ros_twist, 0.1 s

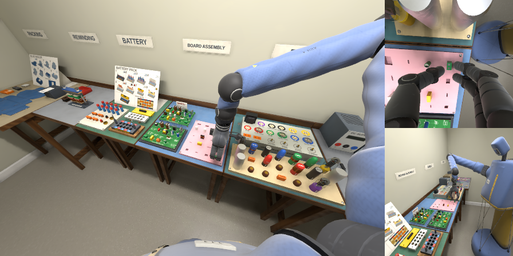R 513 -190 878, -1 0 -100, -89 45 0, 18, tips 0 -21 176, 15 19 178, -15 20 178. Base. Head -7 43. Camera 138 -16 1425, 72 -9 -68, -12 -99 0

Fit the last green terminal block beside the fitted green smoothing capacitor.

twist: {linear: {x: 0.000, y: -0.008, z: -0.044}, angular: {x: 0.00, y: 0.00, z: 0.00}}
gripper: {position: 0.019}
thumb: {thumb_x: 0.000, thumb_y: 0.000, thumb_z: 0.000}
index: {index_x: 0.000, index_y: 0.000, index_z: 0.000}
middle: {middle_x: 0.000, middle_y: 0.000, middle_z: 0.000}
cmd_vel: {linear: {x: 0.000, y: 0.000}, angular: {z: 0.00}}
head: {pan: 0.00, tilt: 0.00}
